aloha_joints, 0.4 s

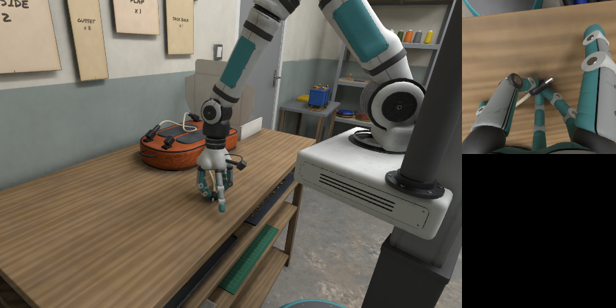R joints -32 32 123 16 27 -26, 403 253 16, -9 9 -99, 72 70 0, 13, tips 0 -15 146, 100 -33 139, 6 12 145, -7 13 145, -102 -33 138. Torso joints 730. Base. Camera -124 715 452, 65 -65 -39, -69 -72 5
[-0.560, 0.561, 2.140, 0.275, 0.479, -0.456, 0.08, 0.000, -0.015, 0.146, 0.100, -0.033, 0.139, 0.006, 0.012, 0.145, -0.007, 0.013, 0.145, -0.102, -0.033, 0.138, 0.730, 0.000, 0.000, 0.000]

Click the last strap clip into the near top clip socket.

[-0.554, 0.496, 2.141, 0.230, 0.535, -0.401, 0.00, 0.000, 0.011, 0.128, 0.092, -0.030, 0.144, -0.002, -0.006, 0.132, 0.002, -0.008, 0.131, -0.093, -0.031, 0.143, 0.730, 0.000, 0.000, 0.000]
